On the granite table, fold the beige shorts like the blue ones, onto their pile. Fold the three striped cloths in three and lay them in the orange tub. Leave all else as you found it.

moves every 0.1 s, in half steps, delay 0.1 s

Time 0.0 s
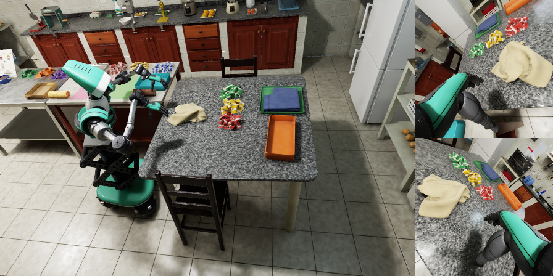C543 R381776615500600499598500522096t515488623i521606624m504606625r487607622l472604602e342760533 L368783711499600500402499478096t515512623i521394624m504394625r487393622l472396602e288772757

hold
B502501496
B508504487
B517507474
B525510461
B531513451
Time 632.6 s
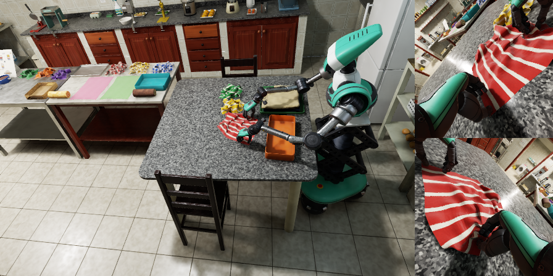C543 R539827650497600499403497476012t515533624i521558625m504561625r487555622l473558609e643793684 L526829588497600502577504437034t514478624i521429625m504429625r487428622l473426609e617782526

L500500500
R502502501 L500502500
R500504500 L500504500
R500506500
R500506500 L500504500
L500504500
R500506500t500499501i500501501r500501500l500501500 L500504500t501498500i500501500m500501500r500504500l499504500
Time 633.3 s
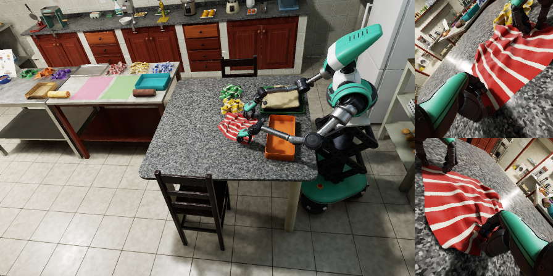C543 R539828650497600499403497476012t515532624i521558625m504560625r487554622l473556609e643793684 L526830588497600502577504437034t514478624i521429625m504429625r487428622l473426609e617782526

Rt500497501i500504501m500503501r500505500l499505500 L500504500t501489498i500505499m500503499r500506500l499506500
Rt500496501i500508501m500506501r500509500l499511500 Lt502479495i500510498m500506498
Rt500495500i500508500m500507500r500512500l499512500 L500504500t503475493i500513497m500507498r500504500l500504500
R502508501t500495500i500507500m500507500l500508500 Lt502486496i500508498r500503500l500503500
Rt500495500m500505500l501504500 L500502500t500499500i500502500m500503500r500504500l500504500
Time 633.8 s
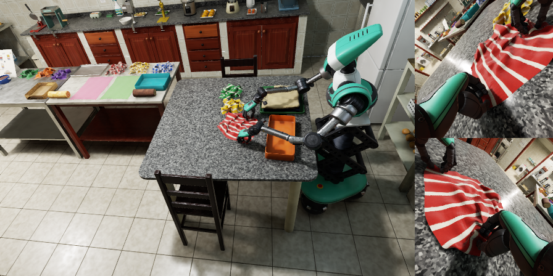C543 R539828650497600499403497476019t515530624i521564625m504564625r487563622l472566609e643793684 L526831588497600502577503437009t516460620i521438624m504434624r487434622l472432609e617782526

R502506501t500494501i500502500m500504501 Lt499507503r500504500l500504500
L500502500t499509504i500497502m500500501r500504500l500504500
Rt500494501 Lt499508503
Rt500495501i500499500 L498504499t499506502m500500501r500502500l500502500
Lt499506502r500502500l500502500
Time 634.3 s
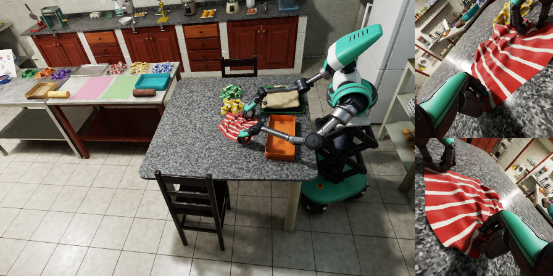C543 R539828650497600499403497476026t515527624i521568625m504568625r487568622l473570609e643793684 L527831588497600502577504437007t516461622i521440624m504437624r487440622l472437610e617782526

Rt500501500m501500500r500496500l500496500 L500506500t499506502i500497501
Rt501508498i500496499m500498499r500495500l500495500 L500506500t499506502
Rt501513497i500494498m500496499 Li500497501
Rt502520494i500490497m500495498 Lt499506502
Rt503526490i499487496m500493498l500499500 Lt499508502i500496501m500498501r500497500l500497500
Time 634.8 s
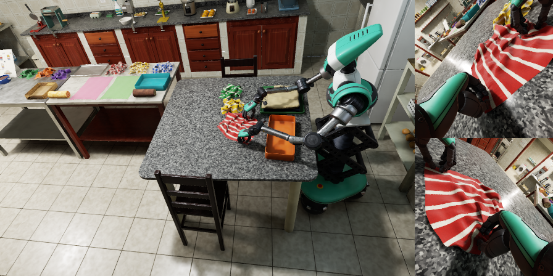C543 R539828650497600499403497476014t516535622i521563624m504565624r487563622l473565609e643793684 L526830588497600502577504437009t516462622i521439624m504437624r487441622l472439609e617782526

Rt502519492m500494499r500498500l500498500 L501506498t499509502i500495501m500497501r500493500l500493500
R500504500t501510497i500492498r500497500l500497500 Lt499510502m500497501r500492500l500492500
R499506502t501503500i500494499m500498501r500497500l500497500 L501506498t499510502i500496501m500497501
Rt500499502i500496500m500499501r500497500l500497500 Lt499511502i500497500m500497500
Rt499496502i500497500r500497500l500497500 L501506498t499511502
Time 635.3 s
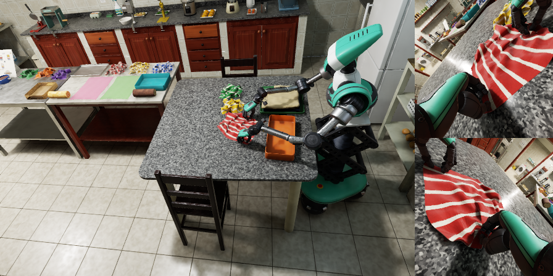C543 R539829650497600499403496476000t516545620i521560624m504560623r487560622l473562609e643793684 L526830588497600502577504437017t515466623i521435625m504435625r487434622l472432610e617782527

Rt499495502r500497500l500497500 Lt500510502m500499500
Ri500498500m500500501 Lt500500501i500502500m500501500r500505500l500505500
R502508501t499494502i500501500m500501501r500502500l500502500 Lt501489497i500507498m500504499r500506500l500506500
Rt499491503i500504501m500503502r500505500l500505500 L501506498t500499500i500501500m500501500r500502500l500502500
Rt499491503r500506500l500506500 Lt501490497i500504499m500503499r500502500l500502500
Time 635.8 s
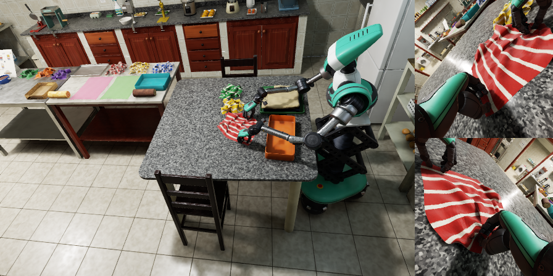C543 R539828650496600499403496476005t515539622i521559625m504560624r487558622l473560609e643793684 L527830588497600502577504437016t515467623i521437624m504435625r487438622l472436610e617782526

Rt500493502i500501501m500501502r500502500l500502500 Lt500504501i500498501m500501500r500500499
R501508503t500493502 Lt500501500i501500500r500502500l500502500
Rt500493502m500501502 L500504500t502488496i500507498m500504499r500502500l500502500
R502508501t500493502 Lt503474488i499515494m500508497
R502508501m500502501 Lt504470485i499517493m500509496
Rt500494501m500503501 L497504501t502482491i500511496m500506498r500502500l500502500
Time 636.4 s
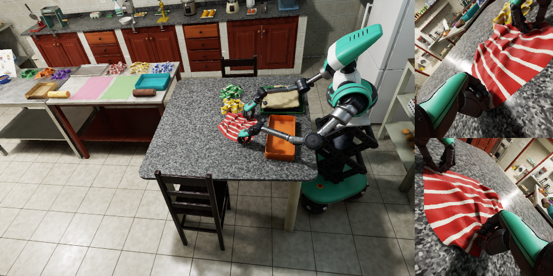C543 R539828650496600499403496476011t515534624i521560626m504560625r487561622l473563609e643793684 L527831588497600502577504437000t516454619i521443623m504439623r487440622l472438610e617782526

Lt502490496i500509497m500502500
R502508501 Lt500519508i500495503m500495504r500498500l500498500
Rt500502500i500498500m500499500r500495500l500495500 L500504500t500517507i500497502m500497503r500499500l500499500
R499506502t501511497i500494498m500497499r500493500l500493500 Lt500509505i500495502m500497502r500502500l500502500
Rt502518494i500491497m500495498 Lt500508502i500499501m500499501r500501500l500501500
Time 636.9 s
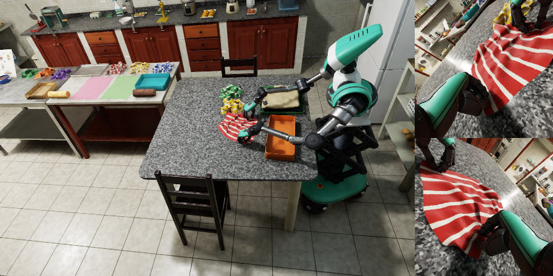C543 R539828650497600499403496476014t515532625i521560626m504560625r487560622l473562609e643793684 L526830588497600502577504437002t515458622i521442624m504442624r487439622l472438610e617782526

R500506500t502518494i500491497m500495498 Lt500509502i500500501m500499501
Rt502520491i499489496m500495498 Lt500505502i500503501m500502501r500501500l500501500
R500504500t504528485i499484493m500493497 Lt501494499i500503499m500501500r500504500l500504500
R500506500t503527486r500499500l500499500 L501506498t502481493i499509496m500504498
Rt503524488i499485494 Lt503474488i499513494m500507496r500504500l500504500
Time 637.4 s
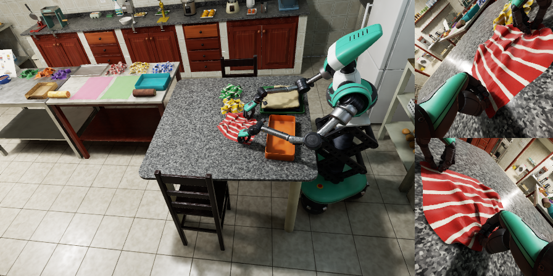C543 R539828650497600499403497476000t516542622i521556625m504557624r487554621l473556609e643793684 L526830588497600502577504437002t515460623i521443625m504443625r487442622l472440610e617782526

Rt502521490i497486494m501493498r500498500l500498500 L500504500t502483492i499508496m500505498
Rt502517492i497487495m501494498 L500504500t502489495i500507497m500502499
Rt504526486i497482492m501491497 Lt500510504i500497501m500497502r500502500l500503500
Rt505528484i499480491 Lt500506504i500500502m500501502r500505500l500506500
Rr500499500 Lr500505500l500506500
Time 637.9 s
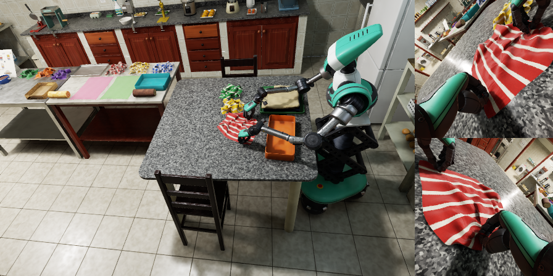C543 R539828650497600499403496476000t514544621i520556625m504556624r487552622l473554609e643793684 L526831588497600502577504437000t515453621i521444624m504446623r487446622l472445610e617782526

R499508502m501491496 Lt501500502i500502501m500503501r500505500
R499508502 Lt501498501i500505500m500504500
Li500506500m500505500
Lt501498500i500507499m500506500
Lt501497499i500507498m501503499
